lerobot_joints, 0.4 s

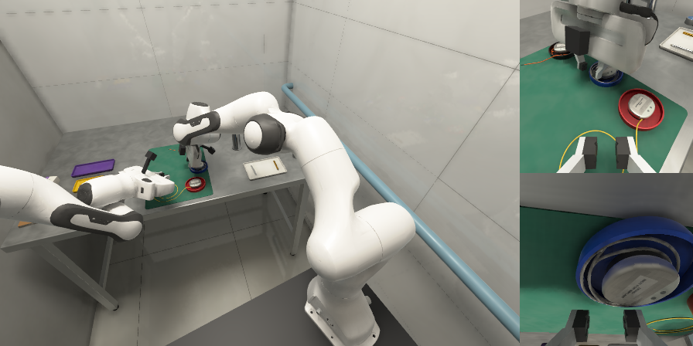R joints -1 59 23 69 -1 50 -77, 800 -121 33, 1 34 -94, -100 4 0, 30. L joints -6 51 27 109 -51 -32 -176, 674 0 98, 50 -74 -46, -83 -56 0, 16. Camera -89 -37 719, 66 -33 -67, -45 -89 0
{"right_j1.pos": -1.0, "right_j2.pos": 58.9, "right_j3.pos": 23.4, "right_j4.pos": 69.2, "right_j5.pos": -0.6, "right_j6.pos": 49.6, "right_j7.pos": -76.7, "right_grip.pos": 38, "left_j1.pos": -5.5, "left_j2.pos": 51.2, "left_j3.pos": 27.3, "left_j4.pos": 108.5, "left_j5.pos": -51.1, "left_j6.pos": -32.0, "left_j7.pos": -175.8, "left_grip.pos": 20}

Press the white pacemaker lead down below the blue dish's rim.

{"right_j1.pos": -1.0, "right_j2.pos": 59.1, "right_j3.pos": 23.4, "right_j4.pos": 69.4, "right_j5.pos": -0.7, "right_j6.pos": 49.0, "right_j7.pos": -76.7, "right_grip.pos": 38, "left_j1.pos": -5.5, "left_j2.pos": 51.2, "left_j3.pos": 27.3, "left_j4.pos": 108.6, "left_j5.pos": -51.1, "left_j6.pos": -32.0, "left_j7.pos": -175.8, "left_grip.pos": 20}
